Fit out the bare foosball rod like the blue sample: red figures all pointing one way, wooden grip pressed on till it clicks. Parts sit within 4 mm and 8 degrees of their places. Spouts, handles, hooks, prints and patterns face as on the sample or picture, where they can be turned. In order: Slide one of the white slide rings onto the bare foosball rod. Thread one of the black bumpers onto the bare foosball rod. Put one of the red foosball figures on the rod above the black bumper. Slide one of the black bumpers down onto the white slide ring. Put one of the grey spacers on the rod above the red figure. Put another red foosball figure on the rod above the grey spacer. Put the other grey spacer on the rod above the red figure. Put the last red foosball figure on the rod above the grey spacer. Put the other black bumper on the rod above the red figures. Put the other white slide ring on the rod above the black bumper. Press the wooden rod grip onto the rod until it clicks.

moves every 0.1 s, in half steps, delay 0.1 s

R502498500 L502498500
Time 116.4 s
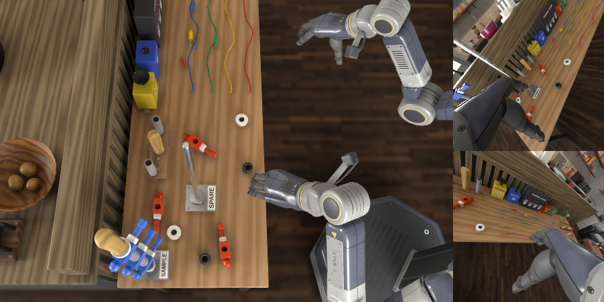C569 R570739414500600500416500555096t515488623i521606624m504606625r487607622l472604602e636747379 L539739316500600500584500446096t515512623i521394624m504394625r487393622l472396602e564732237

Lm500502500
Li498500500m500519499r500511501l500502501
Li496500500m500544485r500542494l502524507
Li495500500m501554462r502563467l506554496
Lm502539457r503549448l507560468
Li498500500m502516471l504536455
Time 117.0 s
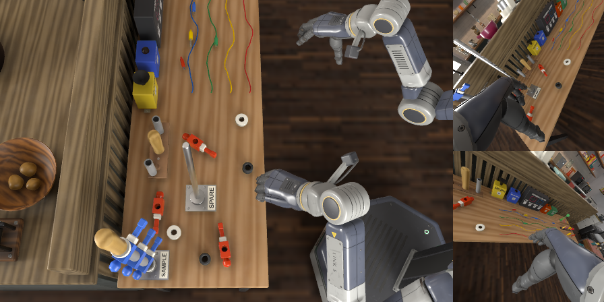C569 R570739414500600500416500554096t515488623i521606624m504606625r487607622l472604602e636747379 L539739316500600500584500446073t515512623i516396624m505453590r489458589l477452596e564732237

Lm501503489l501509466
Lm500501494l500499488
Lm500500495r500499495l501500495
Rm500498500 Ll501499497
Ri498500500m500481499r500489501l500498501 Ll500499497
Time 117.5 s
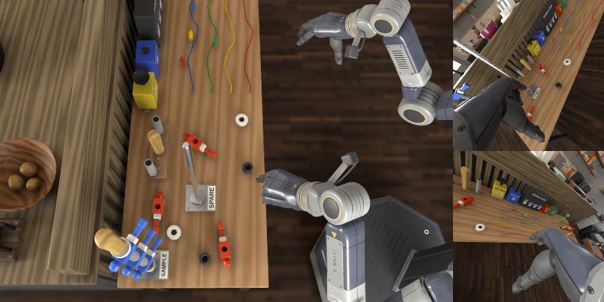C569 R570739414500600500416500554096t515488623i521606624m504606625r487607622l472604602e636747379 L539739316500600500584500446072t515512623i515394624m506456574r490460567l479461561e564732237

Ri496500500m500456485r500458494l502476507
Ri495500500m502446462r502437467l506446496
Rm502461457r503452448l507440467
Ri498500500m502484471l505464455
Rl501491466
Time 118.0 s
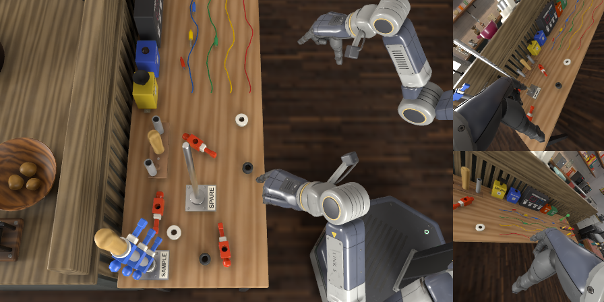C569 R570739414500600500416500555071t515488623i516604624m506544581r490540574l479537575e636747379 L539739316500600500584500446072t515512623i515394624m506456574r490460566l478461560e564732237

Rm500499494l500501485
Rm500500495r500500498l500501496
Rr500500496l500501498 B502499504
Rr500500498 B509496514
Rr500500498 B518492528
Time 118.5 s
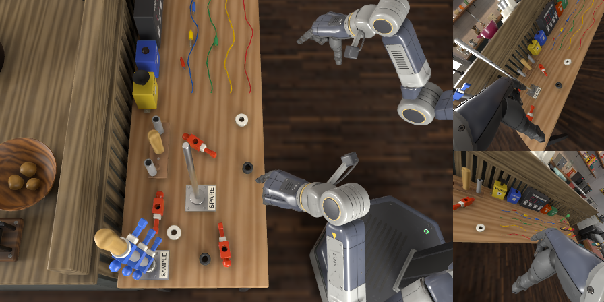C569 R569739413500600500416500554072t515488623i515606624m506543574r490540568l478539560e636747379 L539739315500600500584500446072t515512623i515394624m506456574r490460566l478461560e564732237

B526488541
B533485552
Rr500500499 B540483560
B544482567
B545481571
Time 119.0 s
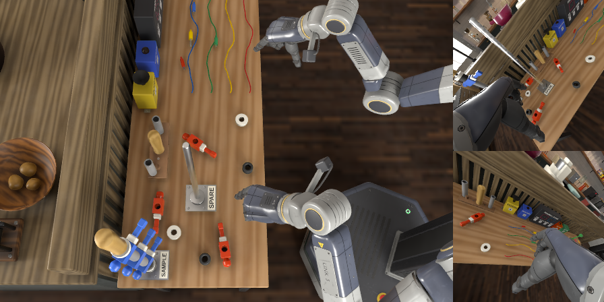C569 R537739408500600500407500537072t515488623i515606624m506543574r490540566l478539560e612747386 L526739307500600500593500463072t515512623i515394624m506456574r490460566l478461560e565732234

B546481572
B545481570
B542482566
B537484558
B531487549
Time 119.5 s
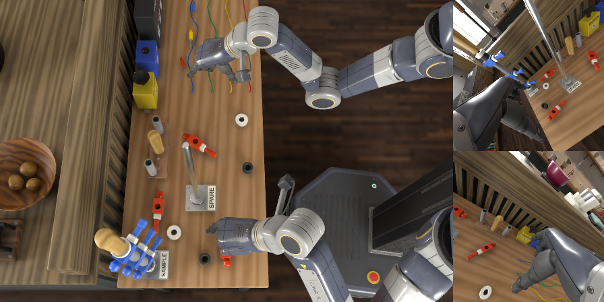C569 R492739389501600500400501509072t515488623i515606624m506543574r490540566l478539560e567747389 L511739289500600500600500491072t515512623i515394624m506456574r490460566l478461560e570732230

B524490538
B516493525
B507497511
hold
hold
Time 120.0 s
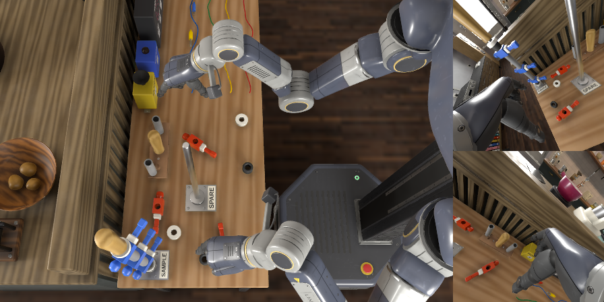C569 R481739381500600500400500501072t515488623i515606624m506543574r490540566l478539560e555747387 L507739282500600500600500500072t515512623i515394624m506456574r490460566l478461560e571732229

hold
hold
hold
hold
hold
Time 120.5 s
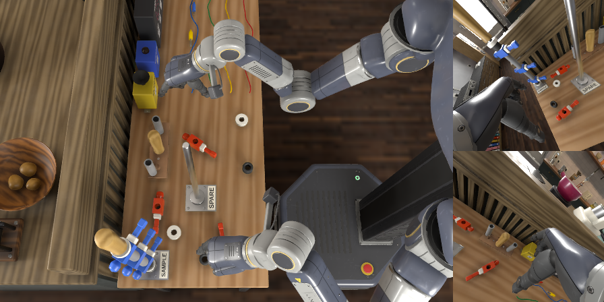C569 R481739381500600500400500501072t515488623i515606624m506543574r490540566l478539560e555747387 L507739282500600500600500499072t515512623i515394624m506456574r490460566l478461560e571732229

hold
hold
hold
R500502502
R500508502498498502500e505506512
R502516502496496504500e514512527
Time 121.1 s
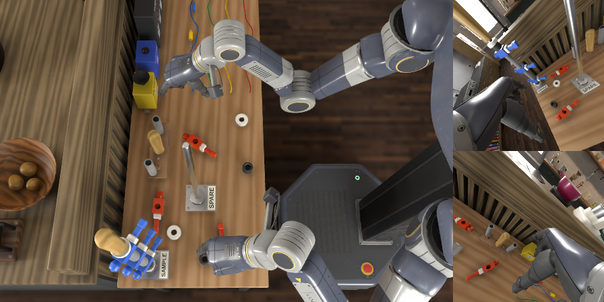C569 R481739381500600500400500500072t515488623i515606624m506543574r490540566l478539560e556747388 L508739282500600500600500500072t515512623i515394624m506456574r490460566l478461560e571732229

R502528502492496505500e526518540
R506540497486494505500e534522549
R515550489482492504500e545528552
R524558478476490500500e555528549
R533560467470490499500e562528545
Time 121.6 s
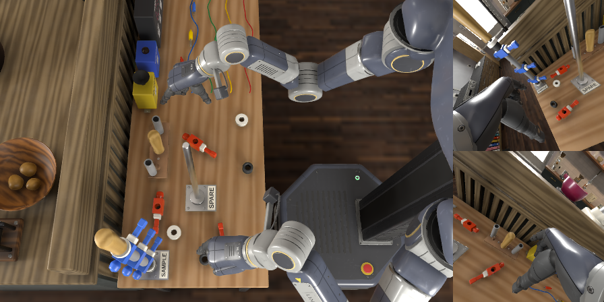C569 R482750379497599488400496494072t515488623i515606624m506543574r490540566l478539560e567754401 L508739282500600500600500499072t515512623i515394624m506456574r490460566l478461560e571732229

R540556458464494497500e566526538
R546548454459496494500e563524531
R546536452459496492500e556520519
R540524454463498493500e547514512
R531514463469500495500e537510507
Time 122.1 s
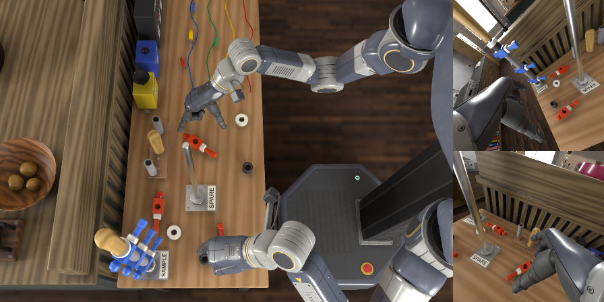C569 R494763365503589454400498490072t515488623i515606624m506543574r490540566l478539560e584760408 L508739282500600500600500500072t515512623i515394624m506456574r490460566l478461560e571732229

R522506476480500496500e524506502
R513502489490500497500e510502501
hold
hold
hold
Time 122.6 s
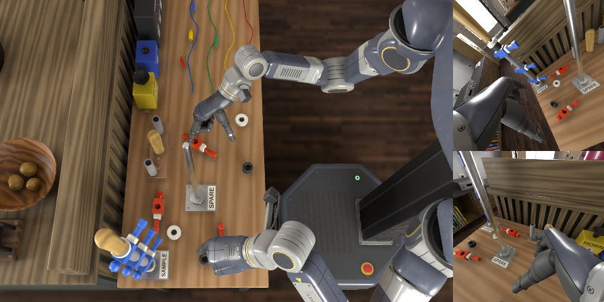C569 R498764360505582443400500491072t515488623i515606624m506543574r490540566l478539560e587761408 L508739282500600500600500500072t515512623i515394624m506456574r490460566l478461560e571732229

hold
hold
R502498502
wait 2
R505506484498508500500t500503501i500497501 L495516490506502501500t500497501i500503501
R507516463498516500500t500511502i500489502 L486534477514506501500t500489502i500511502
R517528438498526500500t500511501i500489501 L479546466524508498500t500489501i500511501
R527536423496534500500t500512500i500487500 L475554462532510499500t500488500i500513500
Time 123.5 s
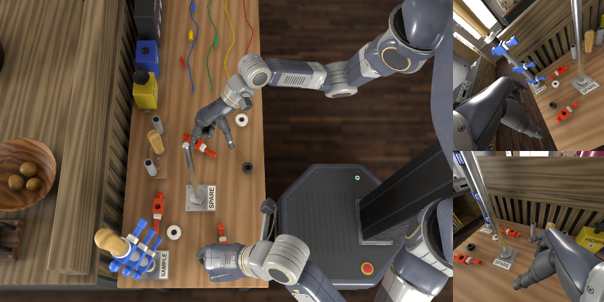C569 R499768352499581442400500503057t515497625i515595626m506543574r490540566l478539560e592764402 L504746278501599510600499496057t515503625i515405626m506456574r490460566l478461560e580739229

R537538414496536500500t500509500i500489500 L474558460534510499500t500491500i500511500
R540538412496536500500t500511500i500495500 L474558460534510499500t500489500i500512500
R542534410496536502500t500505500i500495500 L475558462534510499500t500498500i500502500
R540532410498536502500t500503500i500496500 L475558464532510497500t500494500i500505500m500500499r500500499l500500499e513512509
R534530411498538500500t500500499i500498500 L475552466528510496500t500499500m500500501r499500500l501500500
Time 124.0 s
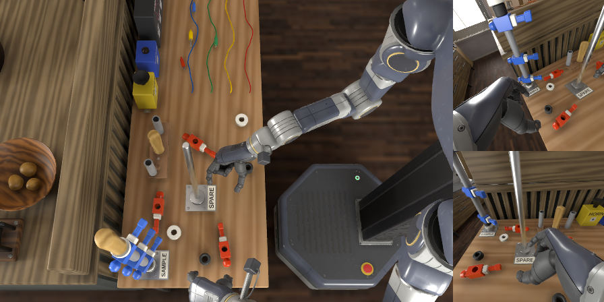C569 R509778327479579443407500536039t515509625i515584625m506543574r490540566l478539560e603767392 L497762269506591542599500485040t515492625i515417625m506456574r490460566l478461559e590748234

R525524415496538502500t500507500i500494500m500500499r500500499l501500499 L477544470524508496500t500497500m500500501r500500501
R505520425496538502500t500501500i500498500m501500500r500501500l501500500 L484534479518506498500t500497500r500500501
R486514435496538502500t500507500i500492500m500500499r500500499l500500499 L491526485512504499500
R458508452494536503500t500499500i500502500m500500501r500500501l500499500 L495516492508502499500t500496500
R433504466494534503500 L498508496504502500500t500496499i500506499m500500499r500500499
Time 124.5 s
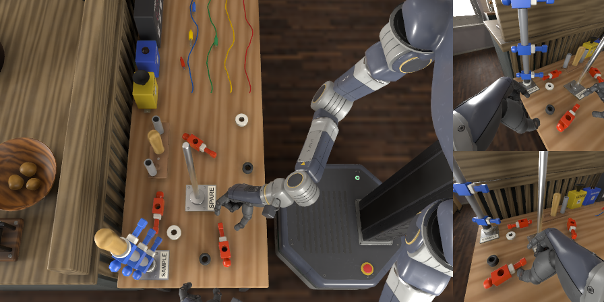C569 R506784307458577452425500566031t515514624i515577626m506543574r490540566l479539559e577761385 L493771263511582556598500480033t515487625i515421626m506456575r490460566l479461560e587748235

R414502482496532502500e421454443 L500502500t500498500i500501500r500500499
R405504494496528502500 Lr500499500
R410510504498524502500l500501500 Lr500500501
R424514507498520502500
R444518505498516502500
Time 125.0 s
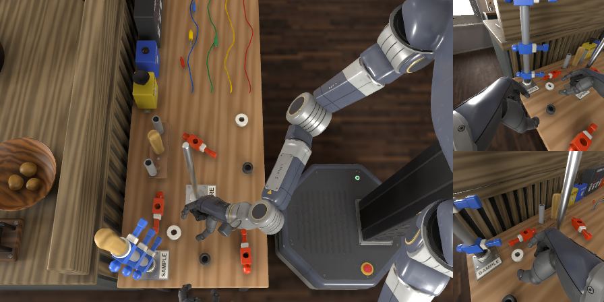C569 R483786305445575462443500582035t515512624i515582625m506543575r490540567l479539560e563751373 L492772263512582556598500479031t515485625i515422626m506456574r490460566l479461560e587747235

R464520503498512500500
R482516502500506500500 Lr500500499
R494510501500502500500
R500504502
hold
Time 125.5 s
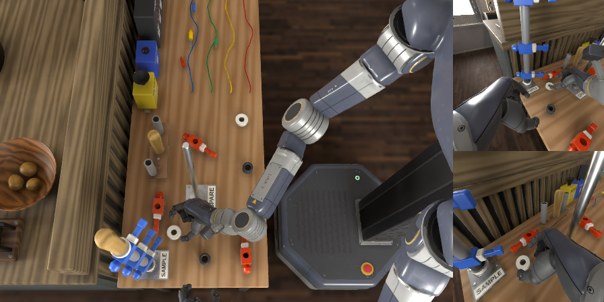C569 R475790306442574466450501587036t515512624i515582625m506543575r490540567l479539560e559746365 L492772263512582556598500479031t515485625i515422626m506456574r490460566l479461560e587747235

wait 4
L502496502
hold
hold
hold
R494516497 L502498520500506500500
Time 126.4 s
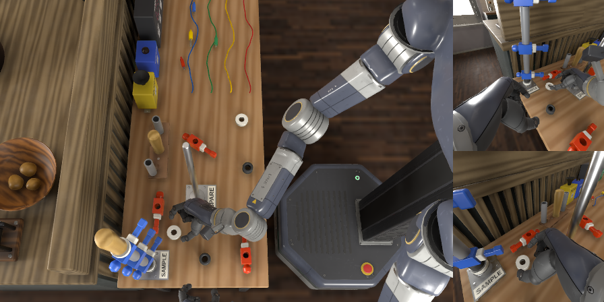C569 R476790306442574466450501586036t515512624i515582625m506543575r490540567l479539560e559746366 L492771263512582556598500479031t515485625i515422626m506456574r490460566l479461560e587747235

R487534493t500504500i500496500 L498500540500514500500
R487538493t500505500i500495500 L492520551500524500500
R490532495i500495500 L491540555500530500500
R494518499t500504500i500495500 L495552555500530500500
Rt500504500i500495500 L498554548500526500500
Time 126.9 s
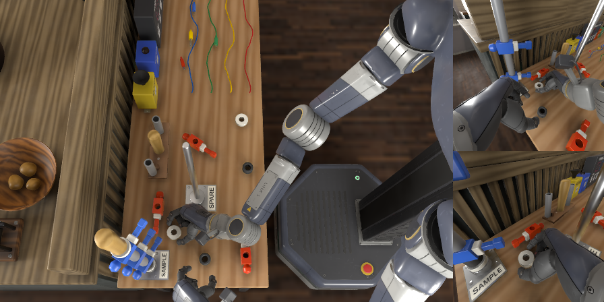C569 R472799304442574466450501586028t515516624i515576626m506543575r490540567l479539560e559743360 L491778274523582553592500460031t515485625i515422626m506456574r490460566l479461560e580746237

Rt500504500i500495500 L503546536500516500500e479498512
Rt500504500i500495500 L506536524500508502500
Rt500504500i500495500 L505524512
Rt500505499i500495499m500500499r500500499 L505512506
Rt500511498i501490498m500500497r500500497l500500498 L502504504500500500500
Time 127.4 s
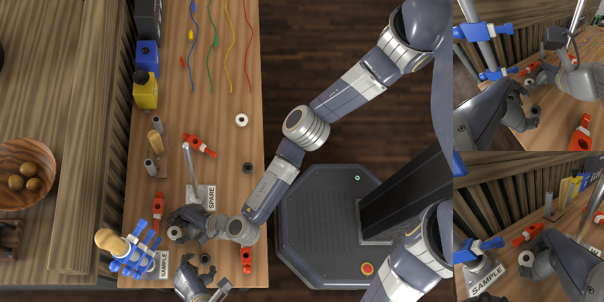C569 R472799304442574466450501586022t515520625i515571626m506543574r490540566l479539560e559743359 L492789281528582550587500450031t515485625i515422626m506456574r490460566l479461560e576747241

R502496502t501515497i502485496l501500497 L502500502
R502478502t501515497m500500497r500500497
R504454502502498502500t501517496i502483495m500500497r500500497l501501498
R512430501500492502500m500500497r500500497l500500498
R524412500500484500500t501518496m500500497r500500497l500500498e494516551
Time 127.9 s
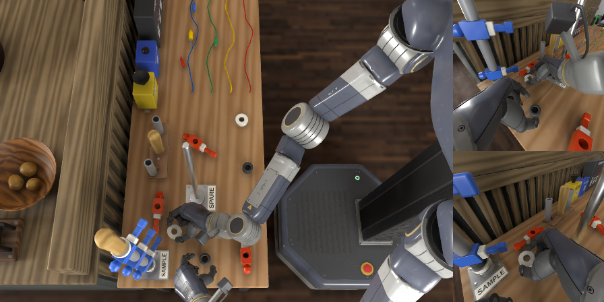C569 R473789303443574465447500585020t515521624i516570625m506544569r490540562l479540556e558745364 L492789281528582550587500450031t515485625i515422626m506456574r490460566l479461560e576747241

R536406501500478500500i502483496m500500497r500500497l500500498
R546406502500474500500m500500497l500501498
R550408502500472500500t502518496m500500497r500501497l500501498
R553410503500472500500m500500497l500501498
R555412507500470500500e501508536
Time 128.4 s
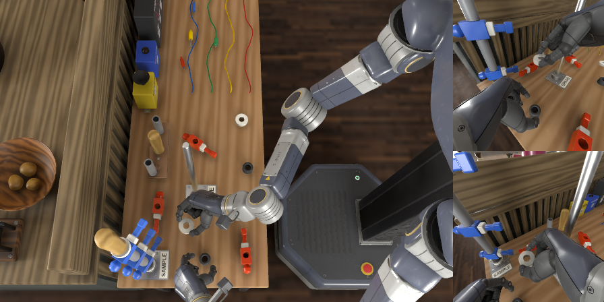C569 R486764303453574452428500570020t515521624i516570625m506544564r491541557l479541552e560750377 L492789281528582550587500450031t515485625i515422626m506456574r490460566l479461560e576747241

R553410509500468500500m500501498r499501499l500501499e497502534
R551410513500468500500e497500528
R550410518500468500500e492496525
R546410524500468500500r500502499e486490525
R541408530500466500500e480484526
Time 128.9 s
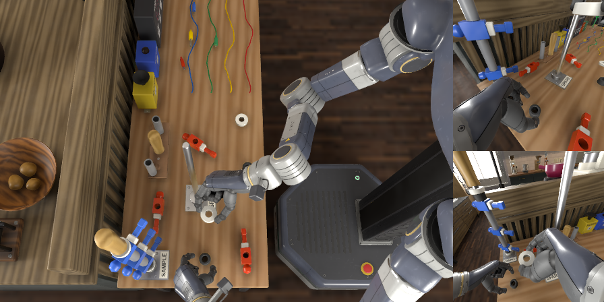C569 R500739307470574441411500545021t515521624i516570625m506545562r490542556l478542551e558749385 L492789281528582550587500450031t515485625i515422626m506456574r490460566l479461560e576747241

R534408539500466500500e474478526
R526408546498468500500e468472527
R517410551498470500500e464464529
R509412555500470500500
R501412560500472500500
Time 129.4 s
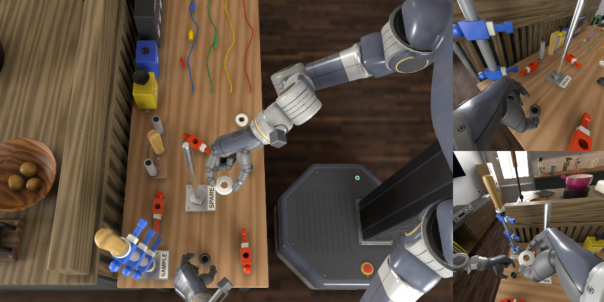C569 R507714319489574434401499516021t515521624i516570625m506545562r490543556l478542551e550741392 L492789281528582550587500450031t515485625i515422626m506456574r490460566l479461560e576747241

R492414563500474498500
R479418562500476498500
R467422559500480500500
R448432549500488500500
R433444536
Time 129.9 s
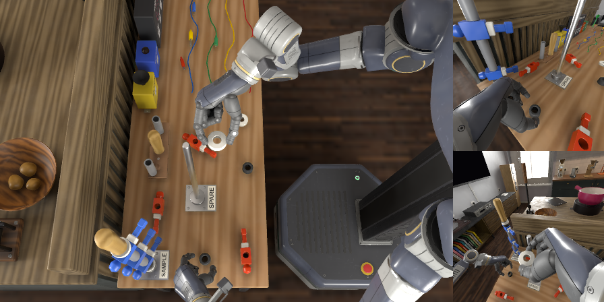C569 R499692335503575433400500496021t515521624i516570625m506545562r490543556l478542551e540725399 L492789281528582550587500450031t515485625i515422626m506456574r490460566l479461560e576747241

R430462520498504500500
R438480505498508500500e488470503
R464498499500508502500
R492508501
R506508503
